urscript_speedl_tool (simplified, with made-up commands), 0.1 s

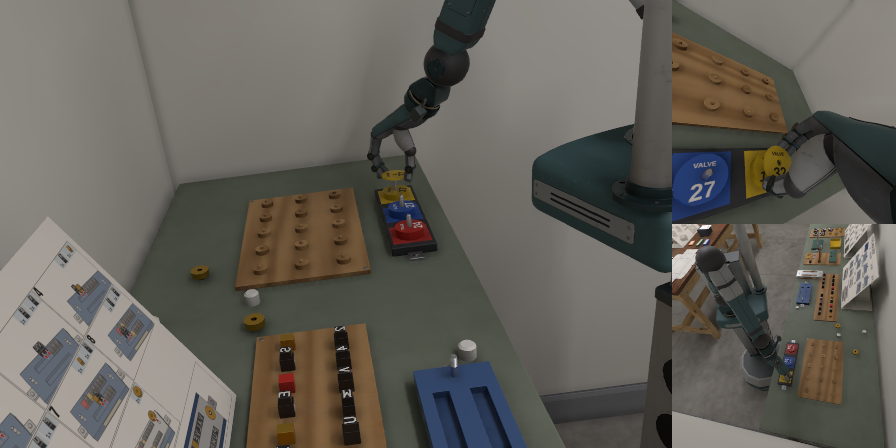R 60 444 1149, 0 100 0, -78 0 62, 43, tips 15 17 125, 21 75 125, 4 75 126. Base. Camera 508, -5 42 90, 99 11 0

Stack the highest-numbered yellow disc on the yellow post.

speedl(in_tool([0.002, 0.004, 0.011, 0.00, 0.00, 0.00]), a=5)
rq_move(179)
set_thumb([0.000, 0.000, 0.000])
set_index([0.000, 0.000, 0.000])
set_middle([0.000, 0.000, 0.000])
set_base([0.000, 0.000, 0.00])
